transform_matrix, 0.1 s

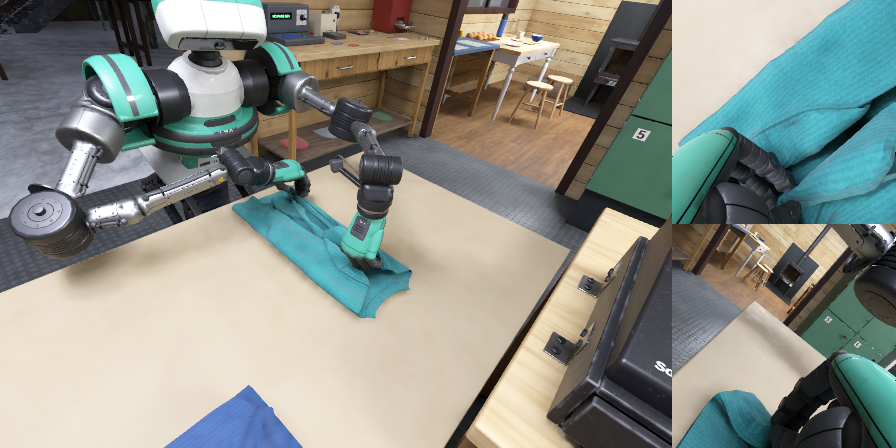R 333 82 837, 0 41 -91, -1 91 41, 0, tips 16 46 122, 18 59 126, 4 54 124, -13 50 122, -27 53 109. L 619 44 836, 0 57 -82, -3 82 57, 0, tips 18 -45 122, 23 -58 127, 3 -52 124, -13 -49 122, -28 -51 109. Base. Camera 924 -430 1331, -51 61 -61, 71 69 9
right matrix: -1.000 -0.013 0.001 0.333 -0.012 0.913 0.408 0.082 -0.006 0.408 -0.913 0.837; gripper: 0.000; thumb: 0.016 0.046 0.122; index: 0.018 0.059 0.126; middle: 0.004 0.054 0.124; ring: -0.013 0.050 0.122; little: -0.027 0.053 0.109
left matrix: -0.999 -0.033 -0.001 0.619 -0.028 0.821 0.570 0.044 -0.018 0.570 -0.821 0.836; gripper: 0.000; thumb: 0.018 -0.045 0.122; index: 0.023 -0.058 0.127; middle: 0.003 -0.052 0.124; ring: -0.013 -0.049 0.122; little: -0.028 -0.051 0.109
base: 0.000 0.000 0.000

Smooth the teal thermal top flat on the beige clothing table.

right matrix: -1.000 -0.014 0.003 0.333 -0.012 0.924 0.383 0.083 -0.008 0.382 -0.924 0.837; thumb: 0.019 0.071 0.108; index: 0.020 0.038 0.117; middle: 0.005 0.047 0.121
left matrix: -0.999 -0.033 0.000 0.620 -0.027 0.822 0.570 0.047 -0.019 0.569 -0.822 0.837; thumb: 0.020 -0.072 0.107; index: 0.020 -0.035 0.116; middle: 0.004 -0.045 0.120
